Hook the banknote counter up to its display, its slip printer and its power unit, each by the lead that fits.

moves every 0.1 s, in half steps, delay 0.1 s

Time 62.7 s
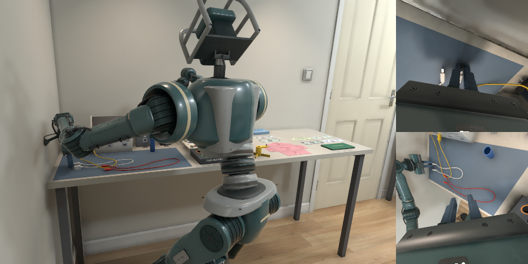C514 R460558567450584478554550568026e549550603 L362615530498599517454485587006e405564459

hold
hold
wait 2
R481498485498494504511 L502482496
R457498471496488507500 L504462493502500501500
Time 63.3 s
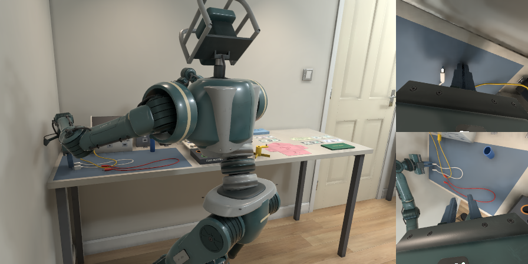C514 R460558567450584478554550568026e549550603 L362615530498599517454484587003e405565459

R429496450494482511500 L511438483505506503500
R407494436491476513500 L524424472509512505500
R393492424490472515500 L542418459519522507500
R390492422491472518500 L556422453527532509500
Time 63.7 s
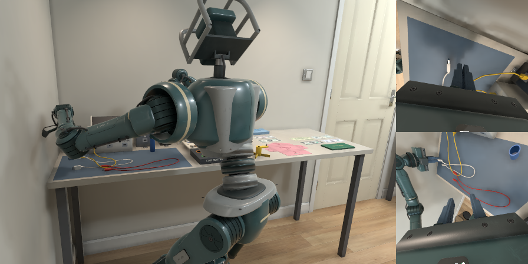C514 R446558557448579468541556572037e535552600 L365603527496598520458480588003e403563451

R387492418490470519500 L568418461534542513500
R388492421490470519500 L573416477537546515500e507494404
R392494426488472519500 L575412494537548515500e508488425
R404496429491474518500 L575410508537548515500
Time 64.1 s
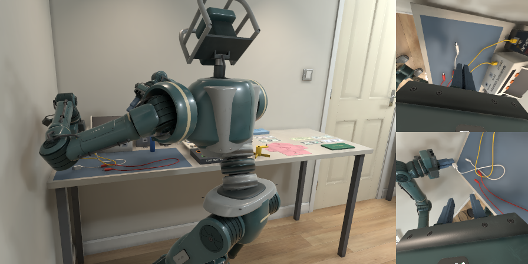C514 R423556540448569451517565574037e513555591 L378586519495590543486456589003e404564429

R431506446494484511500 L567418519536544514500
R458514464 L558428528533538510500
R479512484499500502500 L542444527525530509500
L528466519517520507500
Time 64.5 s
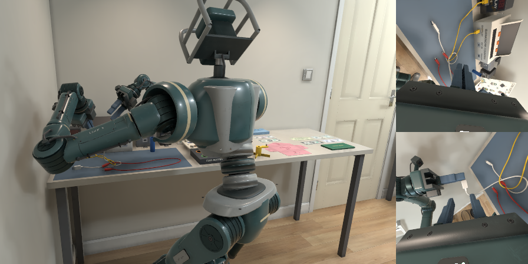C514 R408557528450563441503570572037e500555581 L392568522504576565518435574003e405562422

L513484509510510503500
R500500500 L505494503
hold
hold
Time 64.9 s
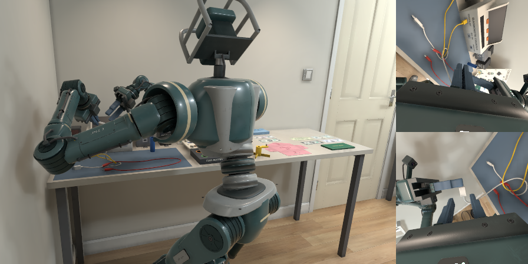C514 R407558528450563441503570572037e499555580 L396564525508570571526430567003e405563423

hold
hold
hold
hold
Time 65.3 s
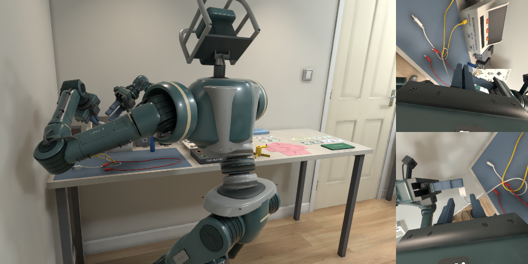C514 R407558528449563441503570572037e499555580 L396563525508570571526430567003e405563423

hold
R492510494
R484520487
R481526481500498500500
R481524481
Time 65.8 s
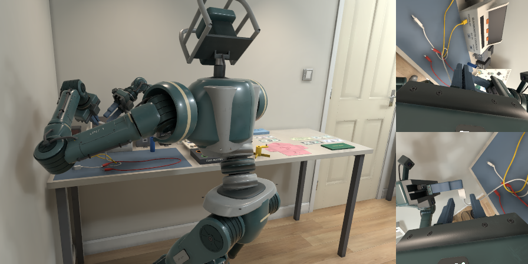C514 R405561526450563441503570572037e498556579 L396564525508570571526430567003e405563423

R482522482
R487518486
R493510492
hold
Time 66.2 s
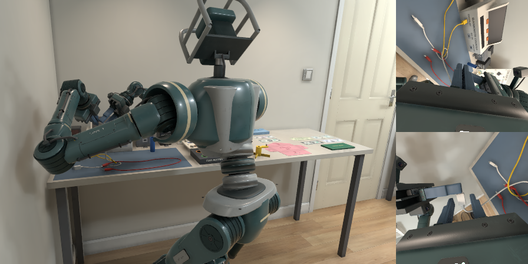C514 R401565522450563440502570572037e496558576 L396563525508570571526430567003e405563423

hold
R500498500502500501463
hold
hold
hold
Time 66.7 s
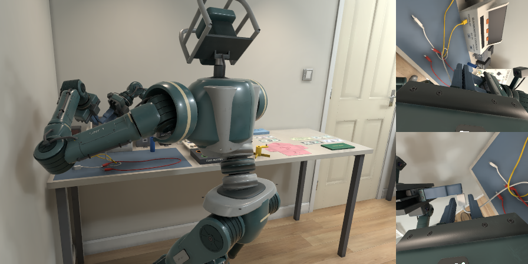C514 R401565522450563441502569572024e496557576 L396563525508570571526430567003e405563423

hold
hold
hold
hold
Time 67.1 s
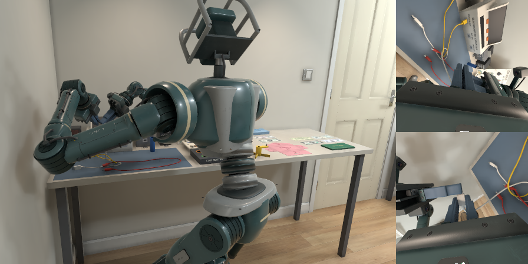C514 R401565522450563441502569572016e496557576 L396563525508570571526430567003e405563423

hold
L500500500500500500513
hold
hold
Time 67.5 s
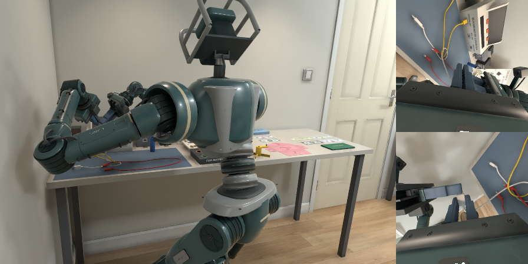C514 R401565522450563441502569572016e496557576 L396563525508570571526430567004e405563423

hold
hold
hold
L495488488
L488478476498498499505
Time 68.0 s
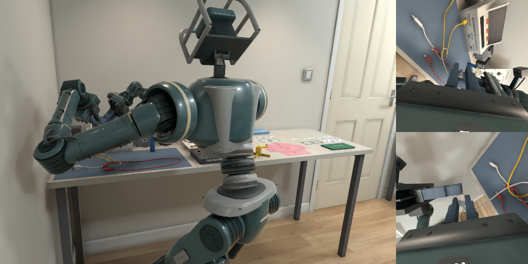C514 R401565522450563441502569572016e496557576 L396563525508570570526430567016e405563423

L473486470490490497500
R503498499501502498500 L462512473479480493500
R512486499502506496500 L450550487468470488500
R525472500504510493500 L446582499461462484500
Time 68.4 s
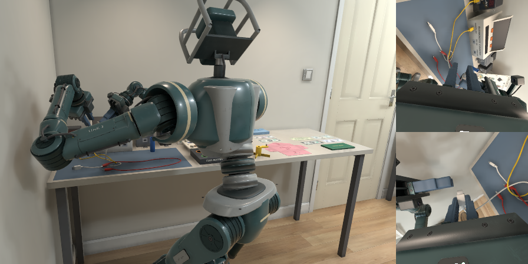C514 R402565522450564442503569573016e496557576 L390563519504577563517437576021e404560421

R541456499506514489500 L447598506456458484500
R553444498506516488500 L447598506456456486500
R560442498507518486500 L448594504456456486500
R566446499508520484500 L450594505456456484500
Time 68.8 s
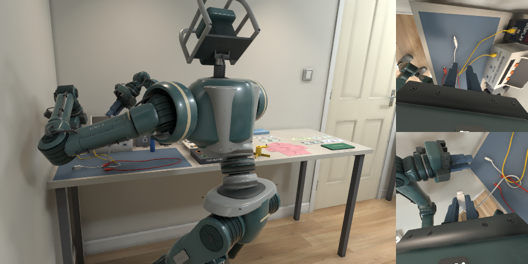C514 R411554522448570450516565574016e498551580 L378584520499593536484464592021e402560433

R571452499510522485500 L454588505460460486500
R575456499510524485500e510456515 L460578504464466488500
R575460499508524484500 L470554502472474492500
R573462498508522484500 L481536501482482495500
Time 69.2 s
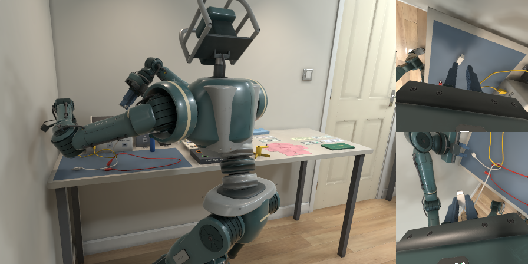C514 R426544522449578464535557574016e501541585 L369601521503600508457494590021e402561450

R562470498507518486500 L490520502490490497500
R541480499505512491500
R521490499503506495500
R507496499
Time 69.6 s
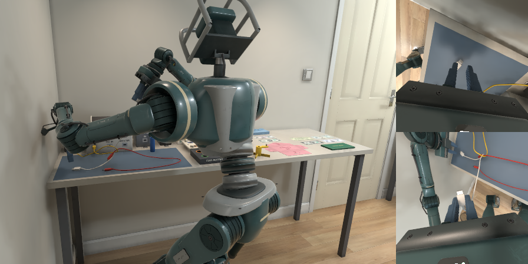C514 R437538522451584474548550572016e502533586 L367605521505600502451501587021e403560456

hold
hold
hold
hold
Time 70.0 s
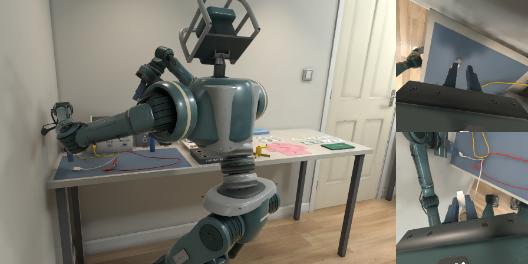C514 R438538522452584475549550572016e502532586 L367604521505600502451500587021e403560456

hold
hold
hold
hold
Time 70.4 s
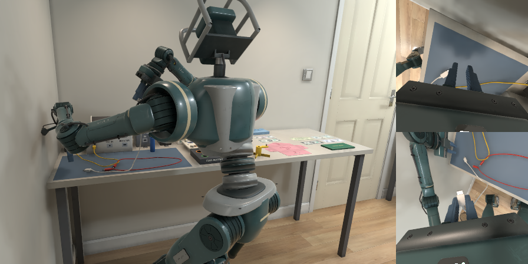C514 R438538522452584474549550572016e502532586 L367604521505600502451500587021e403560456

hold
hold
hold
hold
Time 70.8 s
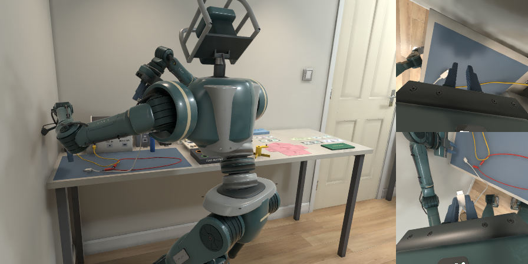C514 R438538522452584474549550572016e502532586 L367604521505600502451500587021e403560456

hold
hold
hold
hold
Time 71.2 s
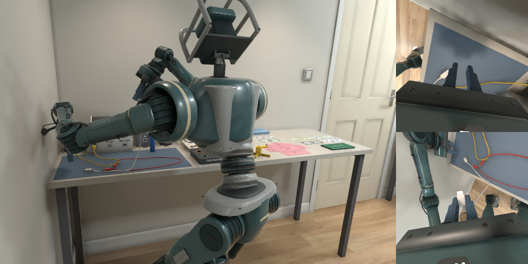C514 R438538522452584474549550572016e502532586 L367604521505600502451500587021e403560456

hold
hold
hold
hold
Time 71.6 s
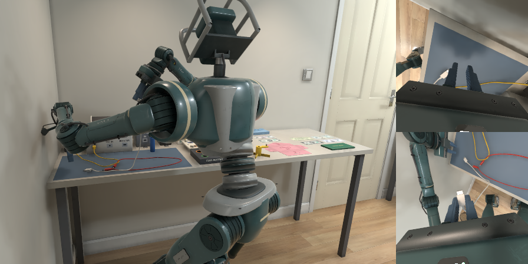C514 R438538522452584474549550572016e502532586 L367604521505600502451500587021e403560456

hold
hold
R495514518502504496500
R489532539505510494500
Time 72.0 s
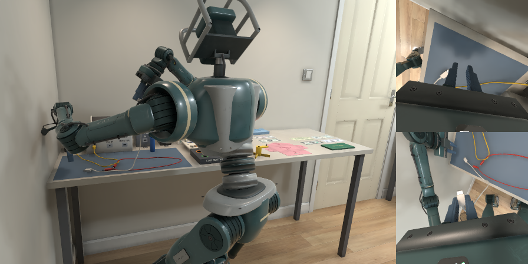C514 R438538522452584475549550572016e502532586 L367604521505600502451500587021e403560456

R479554566508518489500
R473568585513524484500
R473580599514528482500
R475586604516530482500
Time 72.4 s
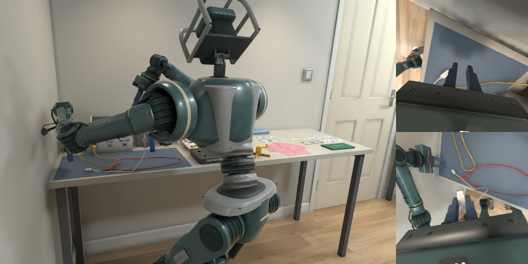C514 R433551537458590487563539567016e505535589 L367604521505600502451500587021e403560456

R478588606516530482500
R481586605515528481500
R485588603515528481500
R489588603516528483500
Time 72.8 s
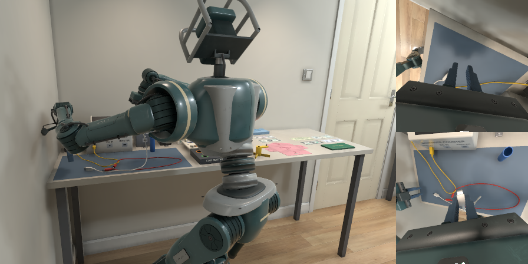C514 R429570559471595505581522555016e508539590 L367604521504600502451500587021e403560456

R494586603516526483500
R497586605514526482500
R502584605512522486500
R507580603509514491500
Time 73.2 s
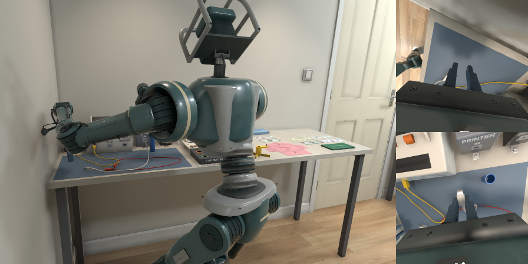C514 R428588582486597520592505539016e508543590 L367604521504600502451500587021e403560456

R513572592506508497500
R514564573504506497500
R511554549
R508540529
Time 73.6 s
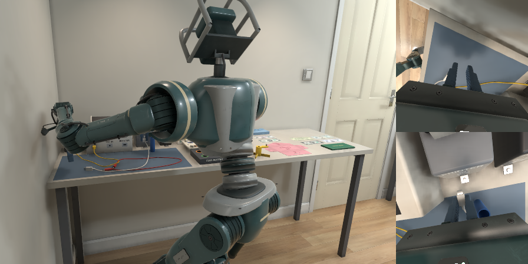C514 R430604600491597524594500534016e510548591 L367604521504600502451500587021e403560456

R506522514
hold
hold
hold
hold
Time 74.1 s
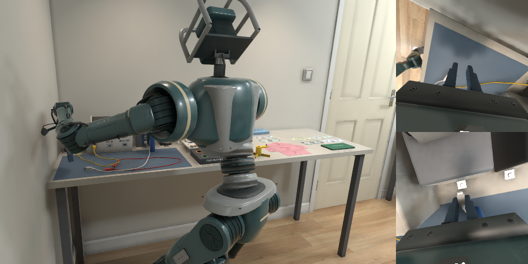C514 R431608602491597524594500534016e511550591 L367604521505600502451500587021e403560456

hold
hold
hold
R500502500
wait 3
R499500502
R500500504
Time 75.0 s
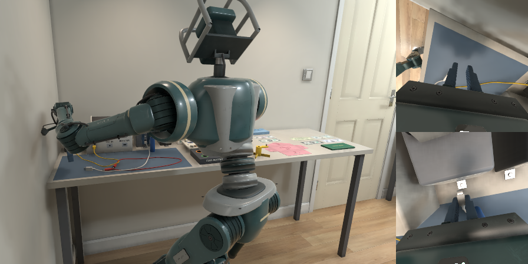C514 R431608602491597524594500534016e511550591 L367604521505600502451500587021e403560456

R500500509
R502500510
R502500510
R500500509
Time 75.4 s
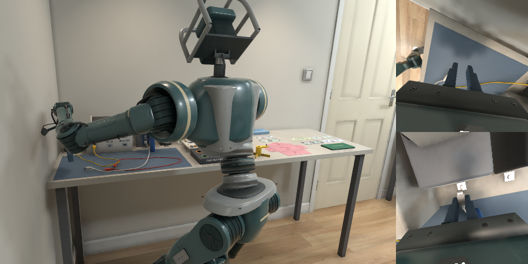C514 R431608604491597524594500534016e511550591 L367604521505600502451500587021e403560456

R500500509502502501500
R498500508
R497500510
R497500510
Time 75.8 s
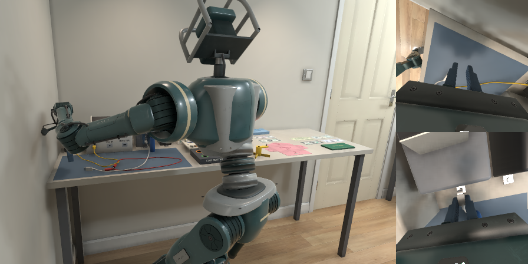C514 R431608606491596525594500533016e511550591 L367604521505600502451500587021e403560456

R497500510
R496498512
R496498512
R495500513 L500500500
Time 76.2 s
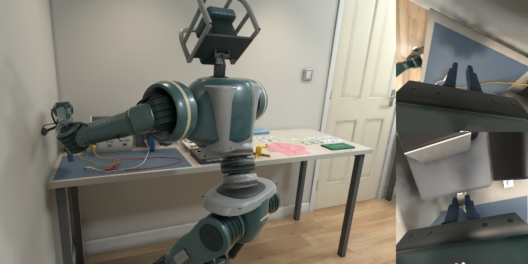C514 R431608607491596525594500533016e510550590 L367604521504600502451500587021e403560456

R496500516
R494500520
R492502523
R491502525
